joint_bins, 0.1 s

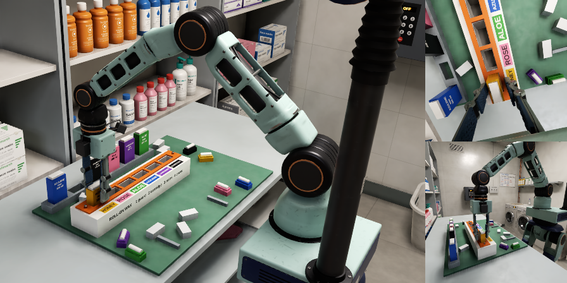R joints -7 43 0 87 0 49 97, 586 65 108, 0 -1 -100, -100 0 0, 43. Torso joints 435. Base. Camera -256 915 847, 45 -78 -44, -85 -53 6

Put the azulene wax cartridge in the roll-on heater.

128 124 128 127 128 133 128 80 128 128 128 128
